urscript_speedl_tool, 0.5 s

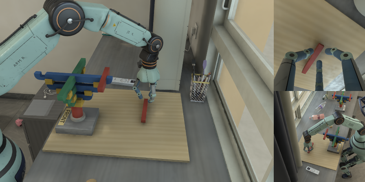R 63 601 893, 0 100 0, 99 0 -11, 37, tips 0 -27 147, 23 13 146, -23 13 146. Base. Camera 1466, 2 54 84, 100 -3 0

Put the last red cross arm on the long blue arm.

speedl(in_tool([0.001, 0.002, 0.028, -0.01, 0.02, 0.02]), a=5)
rq_move(189)
set_thumb([0.000, 0.000, 0.000])
set_index([0.000, 0.000, 0.000])
set_middle([0.000, 0.000, 0.000])
set_base([0.000, 0.000, 0.000])
